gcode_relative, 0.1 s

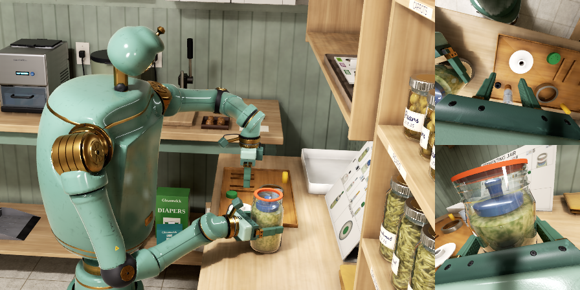R 489 128 79, 75 65 -11, 66 -75 0, 98. L 386 269 139, 0 -1 -100, -18 98 -1, 49. Base. Camera 710 -1368 901, -24 90 -36, 96 26 3

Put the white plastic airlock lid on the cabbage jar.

T1 G91 G1 X0.0 Y0.0 Z0.0 A0.0 B0.0 C0.0 S87.7
T2 G91 G1 X-6.3 Y9.5 Z-15.6
